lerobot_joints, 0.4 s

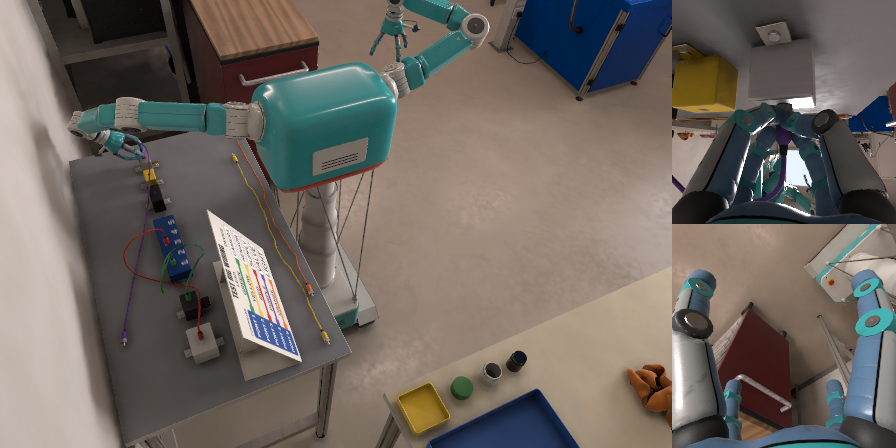R joints 69 108 -42 129 121 -98 -45, 283 -392 318, 0 0 -100, 0 100 0, 126, tips 0 -73 123, 72 0 123, 0 72 123, -72 0 123. L joints 63 81 -112 48 -18 94 -13, 329 578 73, -20 -68 -70, 81 29 -51, 8, tips 0 4 121, 8 0 124, 0 -17 123, -17 0 123. Torso joints 489. Base. Camera -1167 571 1419, 54 -30 -78, -42 -91 6
{"right_j1.pos": 69.3, "right_j2.pos": 108.3, "right_j3.pos": -42.1, "right_j4.pos": 129.0, "right_j5.pos": 120.7, "right_j6.pos": -98.2, "right_j7.pos": -45.4, "right_grip.pos": 100, "right_thumb_x.pos": 0.0, "right_thumb_y.pos": -72.6, "right_thumb_z.pos": 123.2, "right_index_x.pos": 72.4, "right_index_y.pos": 0.0, "right_index_z.pos": 123.3, "right_middle_x.pos": 0.0, "right_middle_y.pos": 72.4, "right_middle_z.pos": 123.3, "right_ring_x.pos": -72.4, "right_ring_y.pos": 0.0, "right_ring_z.pos": 123.3, "left_j1.pos": 62.7, "left_j2.pos": 81.3, "left_j3.pos": -111.7, "left_j4.pos": 47.8, "left_j5.pos": -18.3, "left_j6.pos": 94.5, "left_j7.pos": -13.1, "left_grip.pos": 6, "left_thumb_x.pos": 0.0, "left_thumb_y.pos": 4.1, "left_thumb_z.pos": 121.0, "left_index_x.pos": 8.4, "left_index_y.pos": 0.0, "left_index_z.pos": 123.7, "left_middle_x.pos": 0.0, "left_middle_y.pos": -17.3, "left_middle_z.pos": 122.6, "left_ring_x.pos": -17.0, "left_ring_y.pos": 0.0, "left_ring_z.pos": 122.8, "t1.pos": 489.0, "forward.pos": 0.0, "left.pos": 0.0, "turn_left.pos": 0.0}

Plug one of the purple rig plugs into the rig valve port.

{"right_j1.pos": 69.3, "right_j2.pos": 108.3, "right_j3.pos": -42.1, "right_j4.pos": 129.0, "right_j5.pos": 120.7, "right_j6.pos": -98.2, "right_j7.pos": -45.4, "right_grip.pos": 100, "right_thumb_x.pos": 0.0, "right_thumb_y.pos": -72.5, "right_thumb_z.pos": 123.2, "right_index_x.pos": 72.3, "right_index_y.pos": 0.0, "right_index_z.pos": 123.3, "right_middle_x.pos": 0.0, "right_middle_y.pos": 72.3, "right_middle_z.pos": 123.3, "right_ring_x.pos": -72.3, "right_ring_y.pos": 0.0, "right_ring_z.pos": 123.3, "left_j1.pos": 62.7, "left_j2.pos": 80.5, "left_j3.pos": -111.5, "left_j4.pos": 44.6, "left_j5.pos": -18.4, "left_j6.pos": 97.0, "left_j7.pos": -13.5, "left_grip.pos": 30, "left_thumb_x.pos": 0.0, "left_thumb_y.pos": 23.2, "left_thumb_z.pos": 122.5, "left_index_x.pos": 24.7, "left_index_y.pos": 0.0, "left_index_z.pos": 122.8, "left_middle_x.pos": 0.0, "left_middle_y.pos": -33.6, "left_middle_z.pos": 122.2, "left_ring_x.pos": -33.1, "left_ring_y.pos": 0.0, "left_ring_z.pos": 122.4, "t1.pos": 489.1, "forward.pos": 0.0, "left.pos": 0.0, "turn_left.pos": 0.0}
